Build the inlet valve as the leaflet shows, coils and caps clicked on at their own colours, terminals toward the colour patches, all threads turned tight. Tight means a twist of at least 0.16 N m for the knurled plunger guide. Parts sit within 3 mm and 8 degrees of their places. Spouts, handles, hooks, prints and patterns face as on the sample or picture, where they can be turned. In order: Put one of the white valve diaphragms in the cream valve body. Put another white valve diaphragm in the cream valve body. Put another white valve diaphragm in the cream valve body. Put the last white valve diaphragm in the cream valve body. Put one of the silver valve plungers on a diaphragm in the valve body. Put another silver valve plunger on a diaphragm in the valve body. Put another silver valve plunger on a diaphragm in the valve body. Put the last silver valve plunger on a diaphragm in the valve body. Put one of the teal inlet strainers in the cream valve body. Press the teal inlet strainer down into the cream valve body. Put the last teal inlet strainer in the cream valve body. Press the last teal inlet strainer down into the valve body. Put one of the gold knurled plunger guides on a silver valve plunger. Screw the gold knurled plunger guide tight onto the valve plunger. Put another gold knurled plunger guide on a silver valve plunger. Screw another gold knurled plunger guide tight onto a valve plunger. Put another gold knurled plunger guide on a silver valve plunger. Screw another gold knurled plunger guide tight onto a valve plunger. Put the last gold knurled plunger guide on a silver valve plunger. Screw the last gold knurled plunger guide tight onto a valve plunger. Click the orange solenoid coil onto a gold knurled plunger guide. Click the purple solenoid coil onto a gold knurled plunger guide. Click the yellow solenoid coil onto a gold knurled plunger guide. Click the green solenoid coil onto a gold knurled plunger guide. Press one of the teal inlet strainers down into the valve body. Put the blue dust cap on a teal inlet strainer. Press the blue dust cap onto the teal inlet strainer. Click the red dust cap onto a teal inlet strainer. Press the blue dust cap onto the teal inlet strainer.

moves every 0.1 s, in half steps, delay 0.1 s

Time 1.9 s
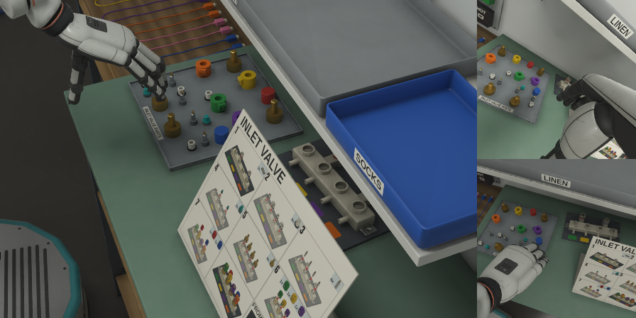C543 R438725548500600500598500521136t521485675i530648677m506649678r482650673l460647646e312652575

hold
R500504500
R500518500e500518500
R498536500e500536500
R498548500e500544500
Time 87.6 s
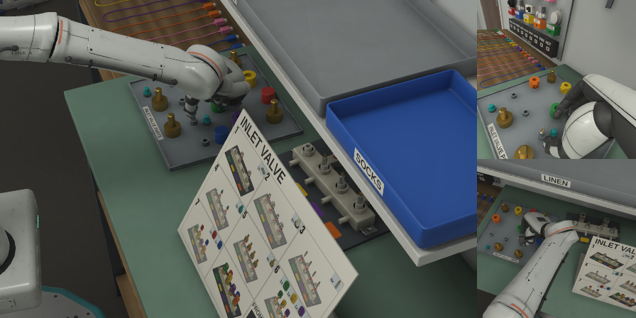C543 R477764585468591527559497580022t521536676i522598678m509562605r486557594l470555584e388672515

R488526507t500511500i500488500
R486526509t500510500i500493500
R484526509t500502500i500496499m500500499r500500499
R488522507t500499500i500497500m500501500r499500500
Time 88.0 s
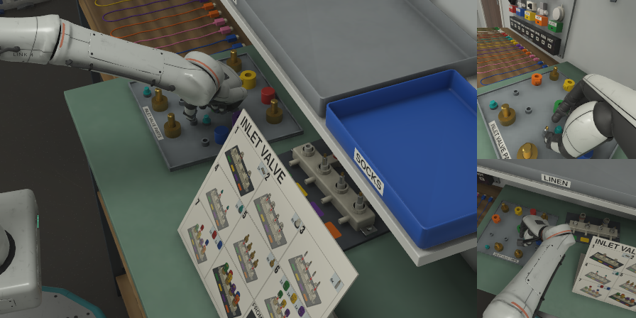C543 R474769586468591527559497581008t521546676i522588678m509562605r486557594l470555584e388672515

R490516502i500499500m500500501r499500500
R492510502t501503499i501497499m500500499r500500499
Rt500501500i500499500m500499500r501500500
hold
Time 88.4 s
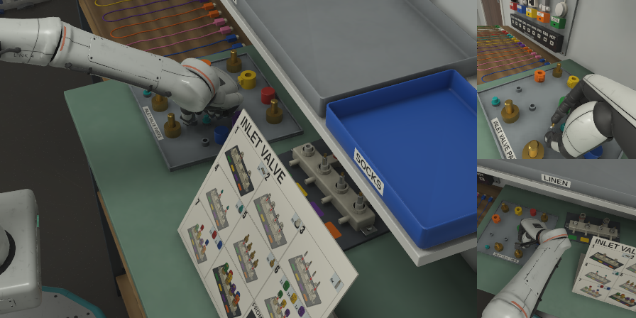C543 R473773587468591527559497580007t521545676i522585678m509562606r485557593l470555584e388672516

Rt500503499i500497499m500500498r500500499l500500499
Rt501508498i501491497m500499495r500500496l501500496
Rt500503501i500498501m500500501r500500501l500500501
Ri500501502
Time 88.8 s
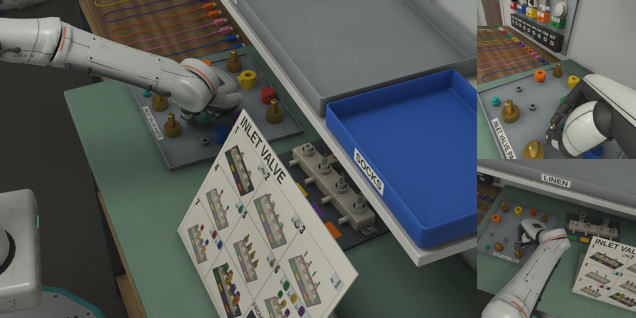C543 R472773588468591527559497580000t522550675i523579676m509561602r486557591l470555582e388672516

R498500498502502500500t500497500i500503500m500501502r500500502l500500502
Rt500507498i501493498m500501497r500501497l501501498
R498498498500504500500t501511497i501489497m500499495r500500496l501501496
Rt500499501i500502501m500500501r500500501l500500501
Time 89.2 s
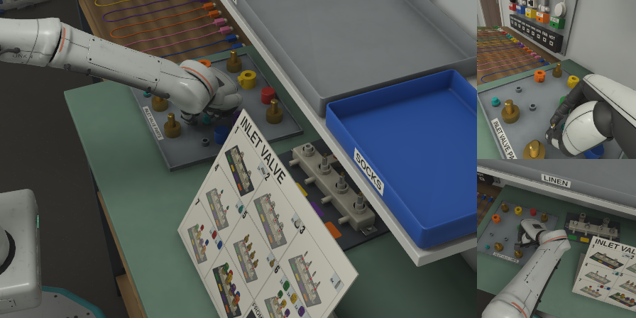C543 R472773588468591528560497580000t521552676i523579677m509562603r486557592l470556583e388672516

R500496498500502500500t500499500i500501500r500500502l500499502
R500494498t501504499i501497499m500501499r499501499l500500499
R498490498t501509497i501491497m500500495r500500496l501501496
R498480500r500500496
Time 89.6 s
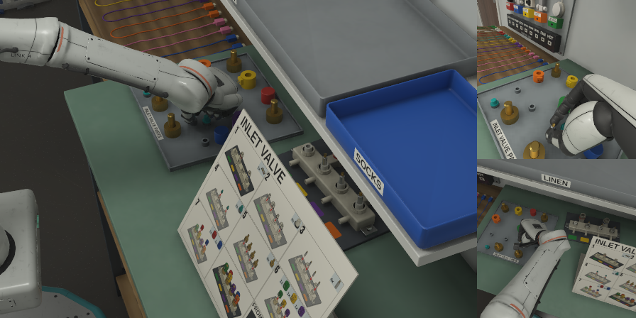C543 R472773587468591528562497579000t522552676i523579677m509562602r486558591l470556582e387672516

R500470498500502500500i501493498m500500496r500500496l501501496
R508462492500510500500m500500496r500500496
R517460485500520500500m500500496r500501496l500501497
R533462476500530500500m500500496r500501496l500501497
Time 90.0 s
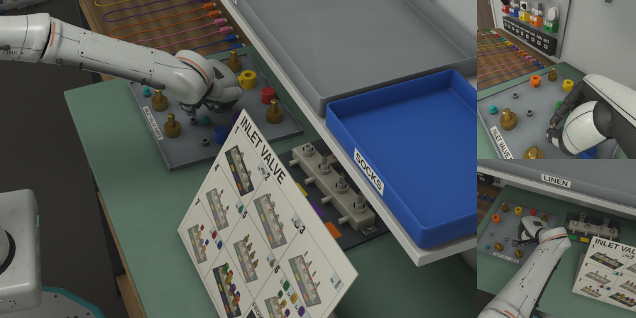C543 R474766587470591530566497575000t522552675i523579678m509562597r486557586l470557577e384671515

R544464466500540500500m500500496r499501496l500501497
R556468457500548500500m500500496r499501496l500501497
R564474453500550498500m500501496
R570482449500550498500m500501497r500502498l500501498
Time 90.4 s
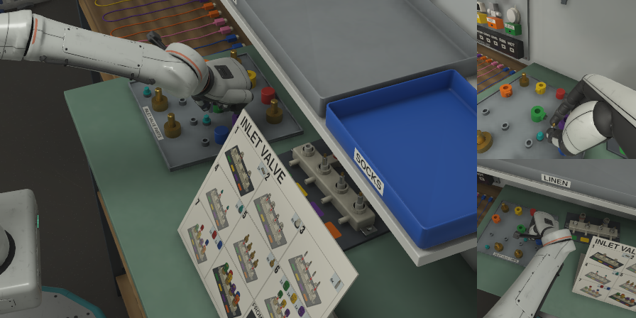C543 R485759580480590538586498551000t522552675i523579678m509563592r486559581l469559573e378669512

R570490447500550498500
R571496445498552498500
R572498447498550498500
R564500455498546498500
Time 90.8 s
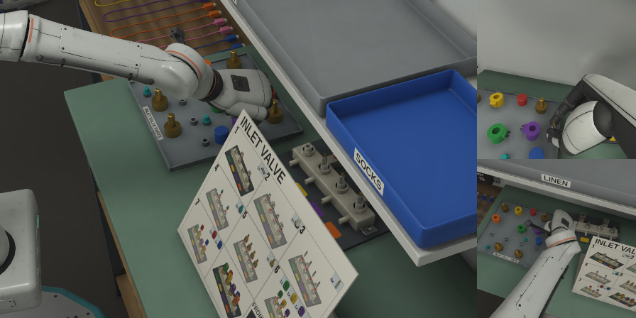C543 R502758568495590543599498515000t522552675i523579678m509564590r486560580l469560572e377669511

R554504463498542498500
R549502468498538498500
R545500472498536498500
R541500476496534498500
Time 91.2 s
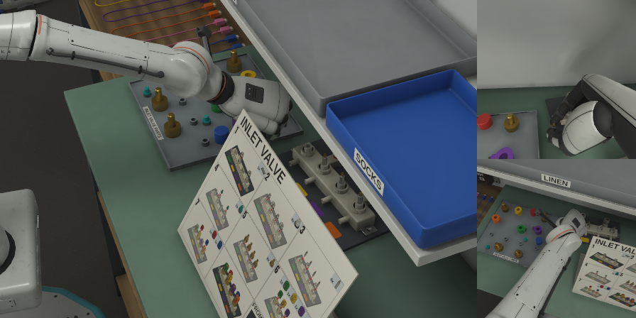C543 R515758560508590543599498485000t522552675i523579678m509564590r486560580l469560572e380670512

R537502480496534498500
R537500480498536498500
R537500480498536498500
R539500480498536498500
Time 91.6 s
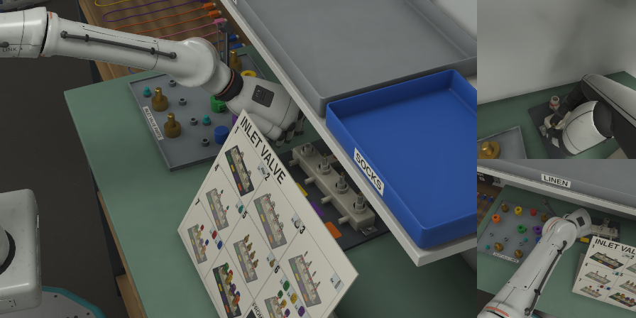C543 R524758556519590538592498460000t522552675i523579678m509564590r486560580l469560572e384671514

R539500482498538500500
R535500484498536500500
R525500489496528498500
R516502493498520498500
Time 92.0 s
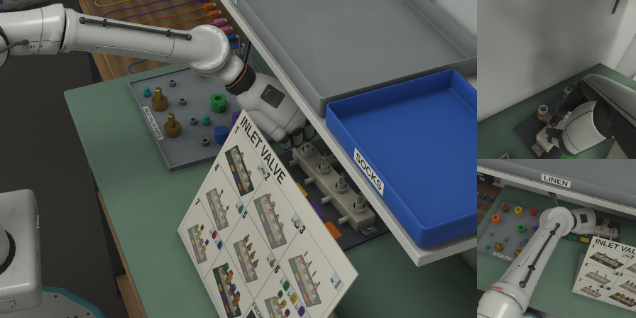C543 R533759551529591531577497436000t522552675i523579678m509564590r486560580l469560572e392674519

R508502498
R502502498498502500500
hold
hold
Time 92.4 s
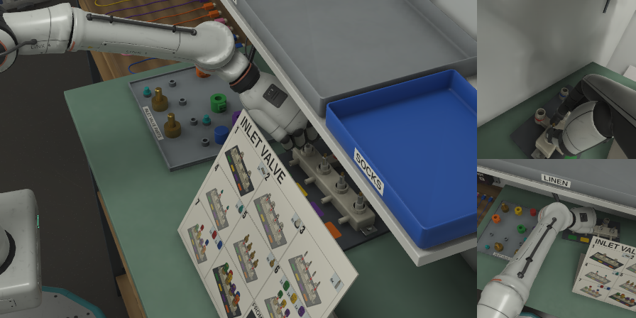C543 R534759551530591529574497433000t522552675i523579678m509564590r486560580l469560572e393675519

R496504496508500490500
R492508492515500481500
R490510492517500481500
R492508494517500485500
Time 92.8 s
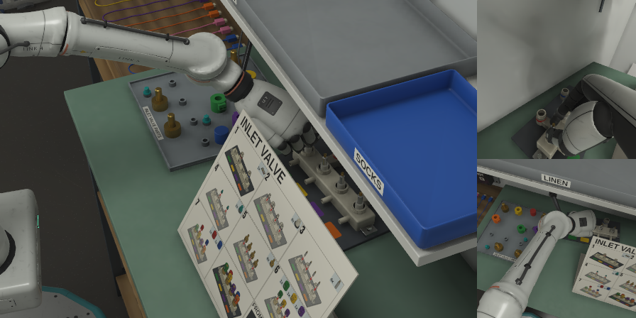C543 R534760550538586535573495432000t522552675i523579678m509564590r486560580l469560572e391674518

R494506496510500492500
R496502496
R496500496
R496500494
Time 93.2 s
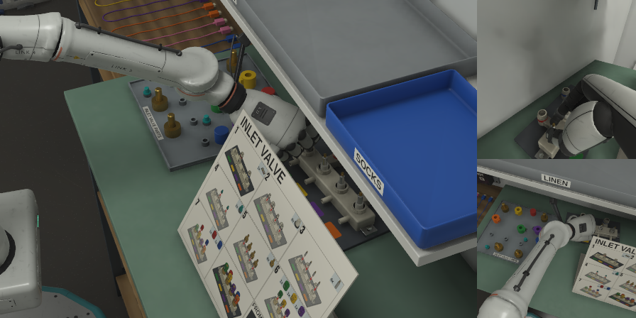C543 R533761550543581540573495432000t522552675i523579678m509564590r486560580l469560572e388673517

R500498498492502508500
R504496504485500515500
R506498510481500517500
R504502510483500515500
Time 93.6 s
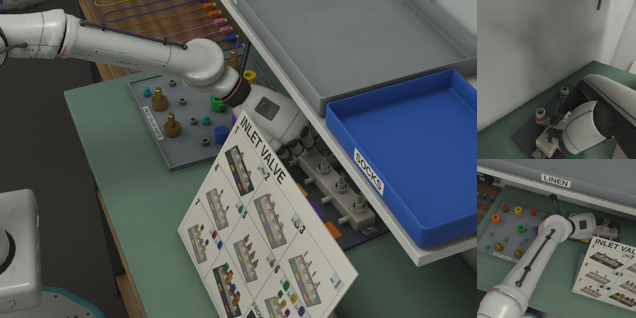C543 R534762550537587533573495432000t522552675i523579678m509564590r486560580l469560572e390673518

R502504508490500508500
R500504502496500504500
hold
R498500498
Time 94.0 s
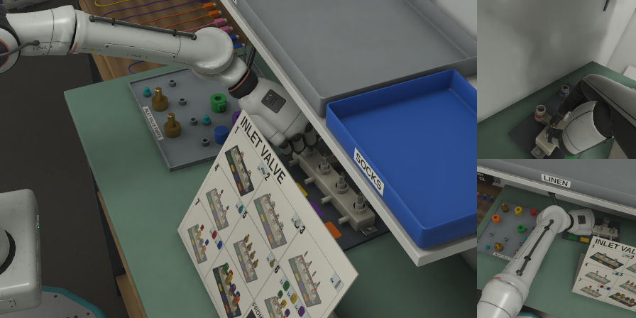C543 R534763551531591527573495432000t522552675i523579678m509564590r486560580l469560572e394675520

hold
hold
hold
hold
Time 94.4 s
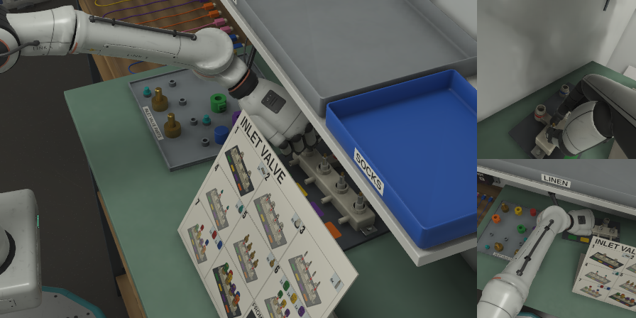C543 R534763551531591527573495432000t522552675i523579678m509564590r486560580l469560572e394675520

R500498500500498498500t501505499i501494498r500501499
Rt500502500i500498500r500501500
R498498498500498500500t500499500i500501500r500499500
R498498498500496500500i500501500r500499500
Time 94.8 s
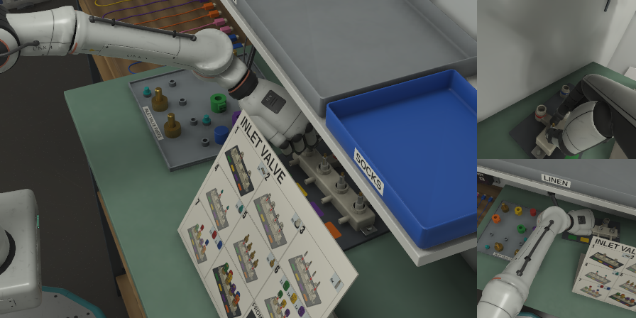C543 R534763551532591528574495433000t521551676i523579678m509564590r486561580l469560572e394675520

R498498498t500498500i500502500
R498494498500498500500t500498500i499503500
R494482498t500494500i499508500m500499502r500500502l500499502
R486466501502502500500t500488500i498513500m500499507r500499505
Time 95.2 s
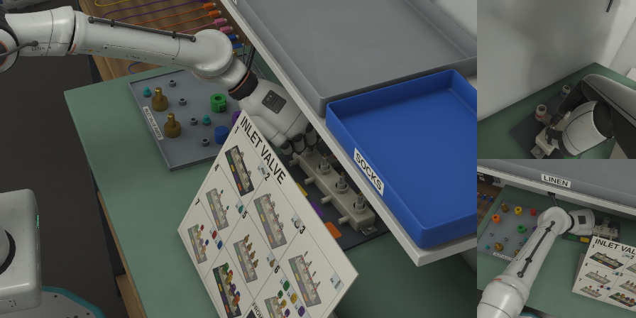C543 R534763551531591528576495435002t521549676i523582678m509563590r486560580l469559572e394675520

R466458506504506498500t500488500i499513500m500499506l501497507
R444462511504510498500t500492501m499499510r500498509l501498504
R421468520504514496500l501498507
R403474527504518496500m500500507r499499506l501499506
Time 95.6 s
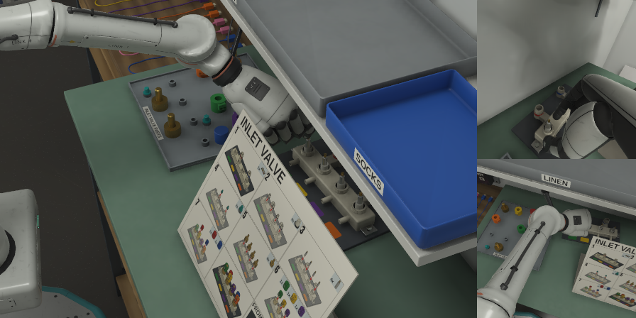C543 R525754553534589529571495430021t521536676i522597678m509561600r486557588l469556578e386672518

R390482535504520498500
R388490543504520500500r500500502l500500502
R388498553502520500500l500500501
R393500559500520502500r500500501
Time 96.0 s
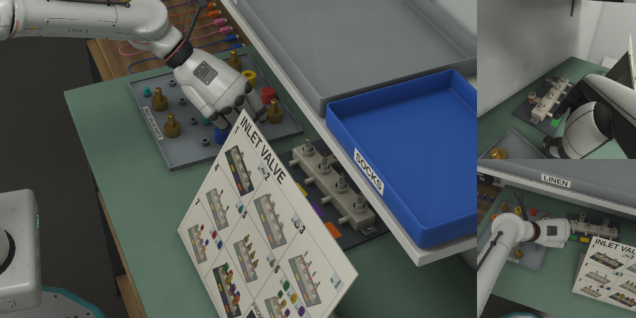C543 R502751561542587526560495420022t521536677i522597678m509562605r486557593l470555584e371668515

R395504567500518504500
R401506573500518506500
R406508579498518508500
R408510580498516508500
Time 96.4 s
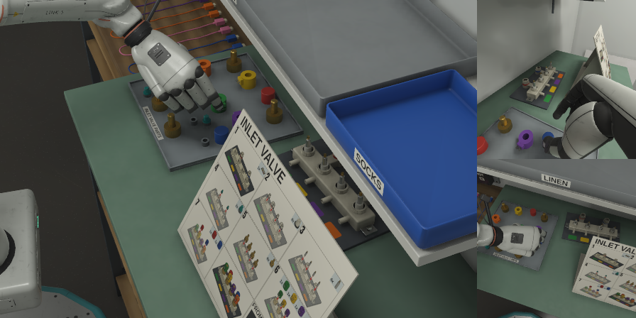C543 R478752578544588518546495411022t521536677i522597678m509562605r486557594l470555584e367668518

R408514582498518508500
R412516580498518508500
R414520580500520508500
R414522578500522506500
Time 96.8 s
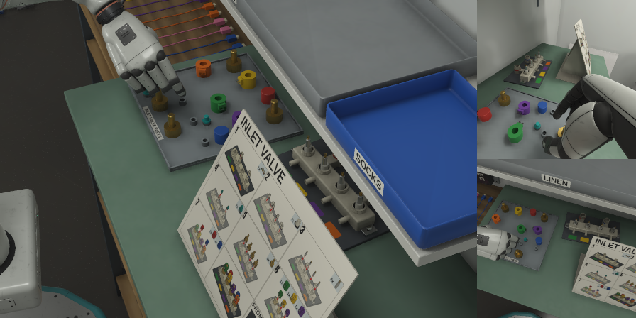C543 R461754593543589511534495406022t521536677i522597678m509562605r486557594l470555584e370670527

R413524572500522504500
R415528570502522504500
R431528557502520504500
R446528545502516504500
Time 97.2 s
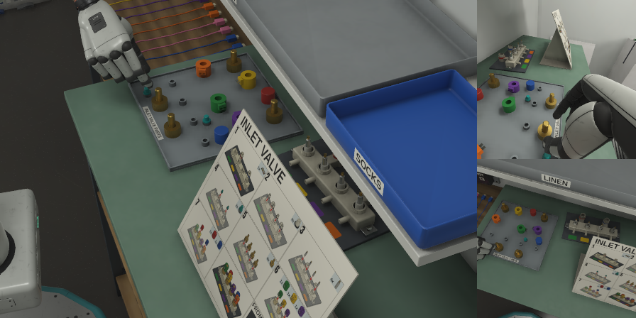C543 R442760609543590504517496402022t521536677i522597678m509562605r486557594l470555584e372675543

R467526530502512502500
R485522517
R496512506500502502500
hold
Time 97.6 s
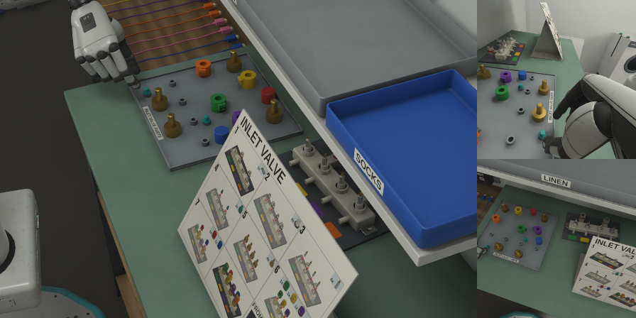C543 R436765614543590501510496401022t521536677i522597678m509562605r486557594l470555584e372680552

hold
hold
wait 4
R506508498t500506500i499496500
R510518498t500511500i500490500
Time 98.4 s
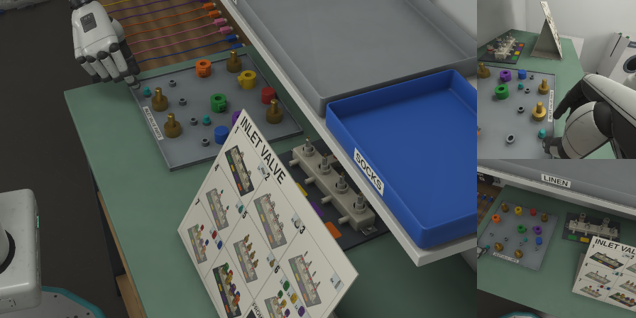C543 R436765614542591500510496401022t521536677i522597678m509562605r486557594l470555584e372680552

R514524499t500503500i500495500
R516526499502500500500t500504499i500496499m500500499r500500499l501500499
R514524499t500502500i500498500m499500501r500500501l501500500
R512520499t500504500i500497500r500500501
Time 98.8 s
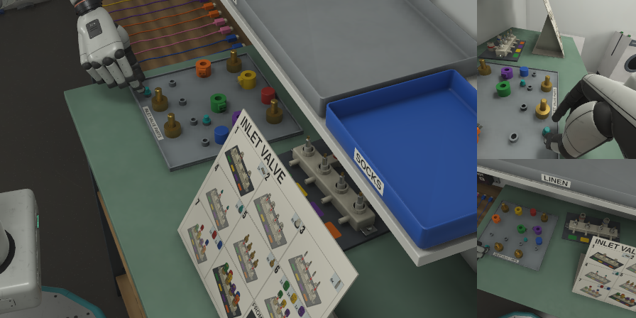C543 R439770615542591501509496401011t521543677i522590678m509562605r486557593l470555584e374682554

R508514500i500497500m500500501l500500501
R506510500t500503499i500497499r500500499
Rt501507498i501493498m500500496r500501496l500501497
Rt501500500i500501500m500501500r500500499l501500500
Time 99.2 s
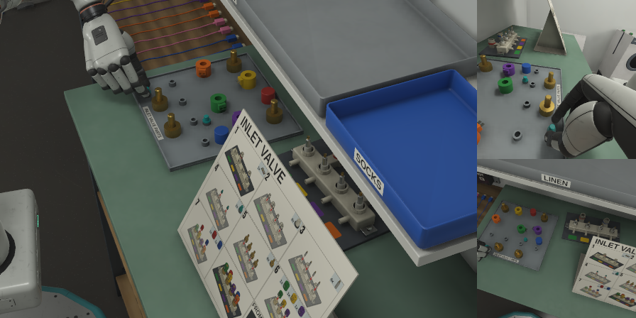C543 R442774615542591501509497401005t521547676i522586677m509561605r486557594l470555585e375683555

Rt500503500i500498500m500500499r500500499l500500499
Rt500506499i500495499m500500496r500501496l500501497
Rr500500496l501501496
Rt499497501i499504501m500500503r500500503l501499503
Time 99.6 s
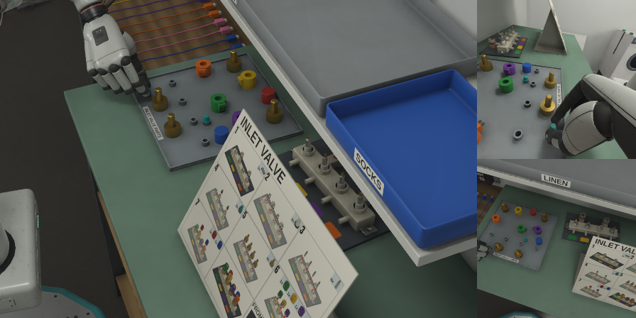C543 R442774615542591501510497401000t522552676i523583677m509562602r486557591l470556582e375683555

R500498498500498500500t500502500i500501500m500500504r500500504l500499503
Rt501507498i501495498m500500498r500501498l500500499
R500498496500498500500t501510497i502490497r500500496
R500500496500496500500i501491498m500500495r500500496l501501496
